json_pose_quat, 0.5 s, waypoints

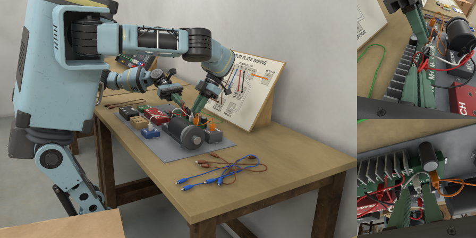R 463 -156 76, -57 -1 -82, 0 -100 1, 20. L 456 -36 71, 9 -93 -35, -100 -10 0, 1. Base. Camera -190 -1262 518, 43 83 -35, 89 -46 0
{"right": {"position": [0.463, -0.156, 0.076], "rotation": [0.003, 0.954, 0.001, -0.300], "gripper": 0.020}, "left": {"position": [0.456, -0.036, 0.071], "rotation": [0.382, 0.609, -0.552, 0.422], "gripper": 0.001}, "base": [0.000, 0.000, 0.000]}

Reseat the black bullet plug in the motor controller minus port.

{"right": {"position": [0.453, -0.155, 0.059], "rotation": [0.002, 0.954, -0.003, -0.300]}, "left": {"rotation": [0.382, 0.610, -0.551, 0.422], "gripper": 0.000}}
